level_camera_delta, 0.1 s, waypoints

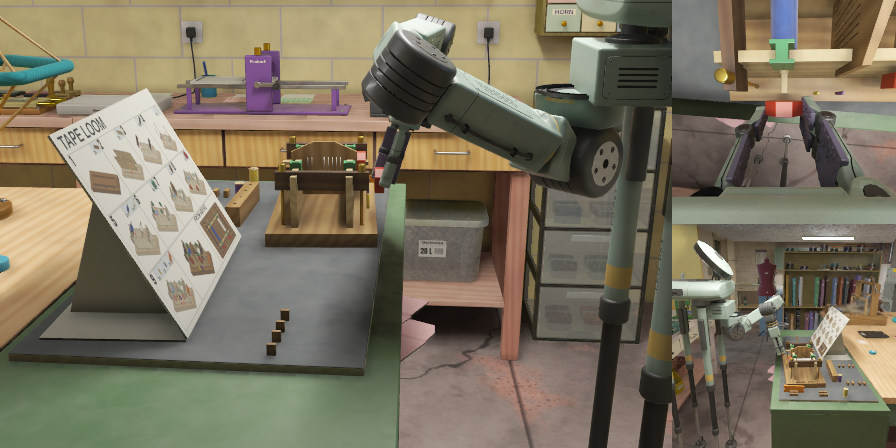R 88 333 1378, -30 95 -4, 3 5 100, 42. Base. Camera 1306, 0 29 96, 100 0 0

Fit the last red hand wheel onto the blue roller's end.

R497500500499500500491 B499500500
